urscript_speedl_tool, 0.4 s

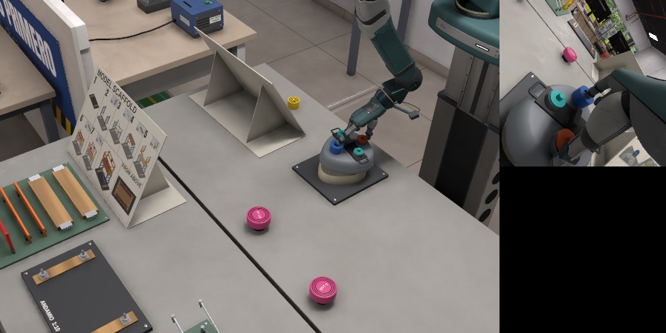R 307 1139 1428, -27 96 8, -85 -20 -49, 71, tips 15 -14 122, 15 97 125, 6 45 63. Base. Camera 1269, 0 66 75, 100 0 0

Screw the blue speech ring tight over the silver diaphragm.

speedl(in_tool([0.011, 0.019, 0.001, 0.02, -0.08, -0.20]), a=5)
rq_move(109)
set_thumb([-0.003, 0.000, 0.000])
set_index([0.000, 0.000, 0.000])
set_middle([0.000, 0.000, 0.000])
set_base([0.000, 0.000, 0.000])
